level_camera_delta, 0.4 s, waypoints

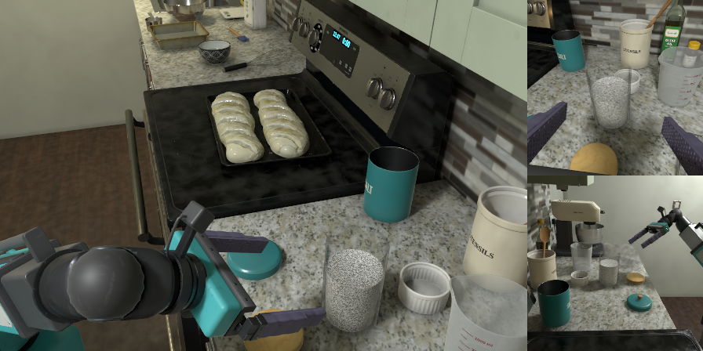R 24 490 502, 68 50 53, 53 16 -83, 128. Camera 685, -1 54 84, 100 1 0

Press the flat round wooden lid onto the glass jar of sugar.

R491582535472529541500
